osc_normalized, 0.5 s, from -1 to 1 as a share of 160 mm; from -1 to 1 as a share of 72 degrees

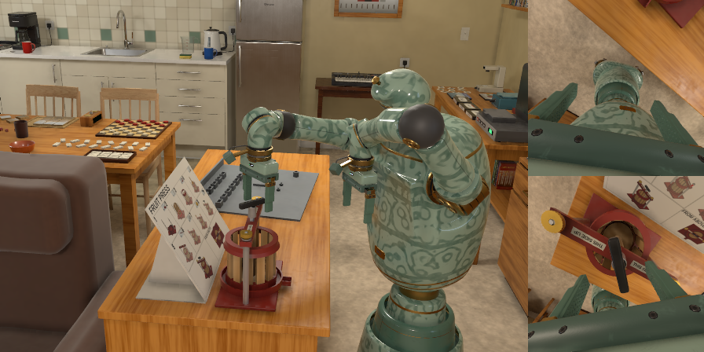R 549 4 254, 2 0 -100, 31 -95 0, 84. L 288 73 226, 0 0 -100, 0 -100 0, 110. Base. Camera 978 1298 832, -30 -89 -35, -95 32 2

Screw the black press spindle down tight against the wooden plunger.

[-0.154, 0.355, -0.007, -0.003, 0.001, 0.128, -0.53, 0.000, 0.000, 0.000, 0.000, 0.000, 0.000, -1.00, 0.000, 0.000, 0.000]
